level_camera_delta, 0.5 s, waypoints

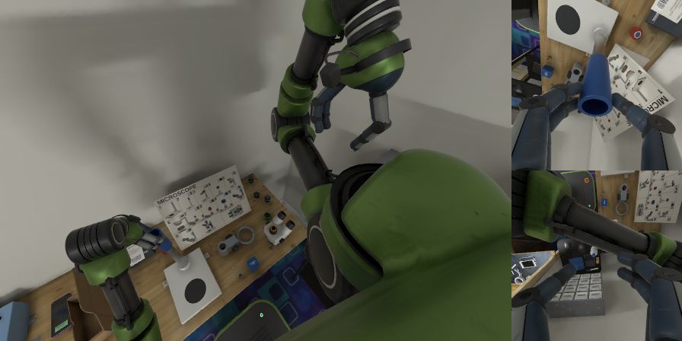R 158 199 281, 0 100 0, -59 0 81, 55, tips 0 -37 145, 12 35 147, -12 35 147. L -343 592 247, 22 94 24, -78 2 62, 35, tips 0 26 145, 12 -26 146, -12 -27 147. Base. Camera 1707, 0 73 68, 100 0 0

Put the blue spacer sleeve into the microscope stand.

R500500500500500500501t500500500i500500500m500500500 L500511500500500500485t500485496i500513497m500512496 B500500500
